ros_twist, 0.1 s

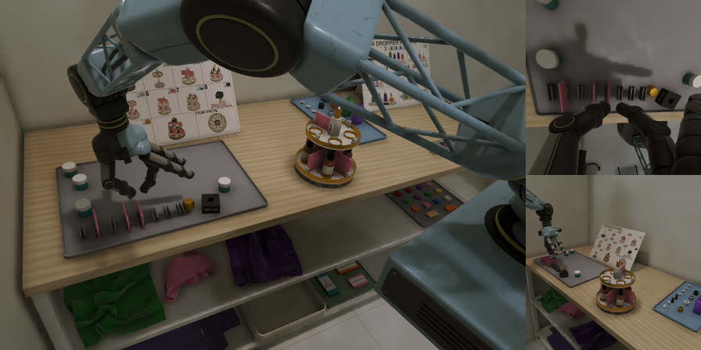R 725 385 111, -2 -15 -99, -17 -97 15, 8, tips 0 -17 176, 30 122 159, 0 15 178, -30 124 158. Camera 40 601 684, 60 -53 -60, -60 -79 10

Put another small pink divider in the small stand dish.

twist: {linear: {x: 0.010, y: 0.079, z: -0.067}, angular: {x: 0.00, y: 0.00, z: 0.00}}
gripper: {position: 0.008}
thumb: {thumb_x: 0.000, thumb_y: 0.000, thumb_z: 0.000}
index: {index_x: 0.000, index_y: 0.000, index_z: 0.000}
middle: {middle_x: 0.000, middle_y: 0.000, middle_z: 0.000}
ring: {ring_x: 0.000, ring_y: 0.000, ring_z: 0.000}
